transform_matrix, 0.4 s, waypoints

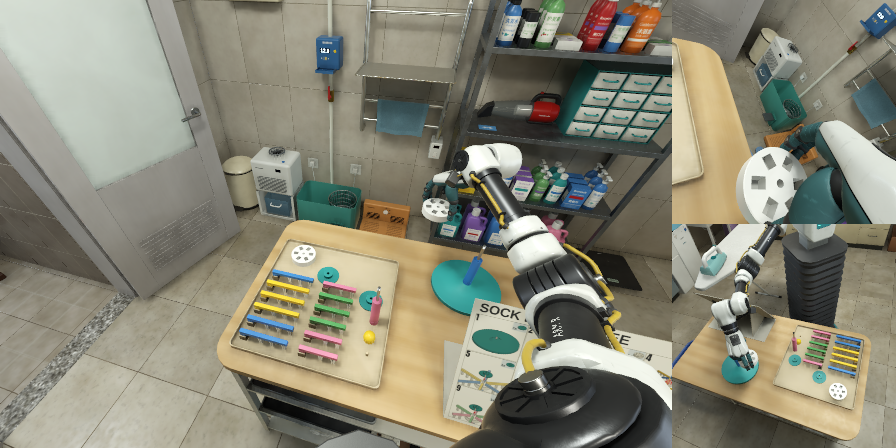R 488 -624 263, 0 0 -100, 100 -6 0, 77, tips 15 1 125, 24 93 126, 6 93 125, -10 42 56, -22 41 51. Base. Head -30 42. Camera 69 -46 790, 64 -37 -67, -50 -87 0
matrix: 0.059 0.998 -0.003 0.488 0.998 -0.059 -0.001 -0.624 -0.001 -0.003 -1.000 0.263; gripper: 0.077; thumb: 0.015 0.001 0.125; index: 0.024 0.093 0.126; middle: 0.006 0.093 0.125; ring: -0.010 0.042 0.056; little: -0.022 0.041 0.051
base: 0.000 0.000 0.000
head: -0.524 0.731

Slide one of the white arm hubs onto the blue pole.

matrix: 0.059 0.998 0.001 0.485 0.998 -0.059 0.002 -0.624 0.002 0.001 -1.000 0.265; gripper: 0.062; thumb: 0.017 0.022 0.125; index: 0.023 0.082 0.126; middle: 0.006 0.081 0.124; ring: -0.011 0.042 0.056
base: -0.040 -0.036 -0.122
